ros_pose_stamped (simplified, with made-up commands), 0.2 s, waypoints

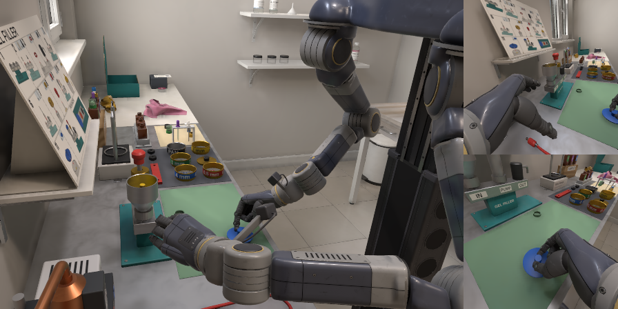R 289 -166 26, 47 23 -85, 43 -90 0, 5, tips 16 32 124, 16 60 125, 6 44 72, -10 40 63, -21 39 57. L 471 46 175, -13 -66 -74, -67 61 -42, 96, tips 15 12 123, 21 -106 124, 4 -106 125, -13 -107 122, -28 -104 102. Base. Camera 582 624 619, -28 -87 -40, -96 29 5
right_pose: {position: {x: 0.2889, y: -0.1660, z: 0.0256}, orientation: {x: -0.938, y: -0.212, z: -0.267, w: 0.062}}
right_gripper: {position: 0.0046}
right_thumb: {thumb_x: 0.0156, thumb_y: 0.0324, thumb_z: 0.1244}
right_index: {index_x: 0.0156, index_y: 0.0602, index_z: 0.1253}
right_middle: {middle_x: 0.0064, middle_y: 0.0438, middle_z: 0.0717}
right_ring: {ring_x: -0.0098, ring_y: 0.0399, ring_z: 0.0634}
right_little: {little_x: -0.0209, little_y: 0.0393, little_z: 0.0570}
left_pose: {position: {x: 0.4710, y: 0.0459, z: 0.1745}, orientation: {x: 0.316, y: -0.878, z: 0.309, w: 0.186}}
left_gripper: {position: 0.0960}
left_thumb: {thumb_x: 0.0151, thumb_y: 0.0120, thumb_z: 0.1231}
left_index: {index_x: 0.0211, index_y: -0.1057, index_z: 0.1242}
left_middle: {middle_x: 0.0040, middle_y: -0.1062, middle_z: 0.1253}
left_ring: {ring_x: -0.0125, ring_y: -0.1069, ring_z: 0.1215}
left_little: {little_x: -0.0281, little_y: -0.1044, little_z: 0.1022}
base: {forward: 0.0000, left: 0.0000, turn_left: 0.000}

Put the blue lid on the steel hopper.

right_pose: {position: {x: 0.2898, y: -0.1657, z: 0.0383}, orientation: {x: -0.938, y: -0.212, z: -0.267, w: 0.062}}
right_gripper: {position: 0.0000}
right_thumb: {thumb_x: 0.0156, thumb_y: 0.0374, thumb_z: 0.1234}
right_index: {index_x: 0.0166, index_y: 0.0552, index_z: 0.1243}
right_middle: {middle_x: 0.0063, middle_y: 0.0437, middle_z: 0.0696}
right_ring: {ring_x: -0.0098, ring_y: 0.0400, ring_z: 0.0610}
right_little: {little_x: -0.0203, little_y: 0.0403, little_z: 0.0548}
left_pose: {position: {x: 0.4708, y: 0.0459, z: 0.1746}, orientation: {x: 0.315, y: -0.878, z: 0.309, w: 0.186}}
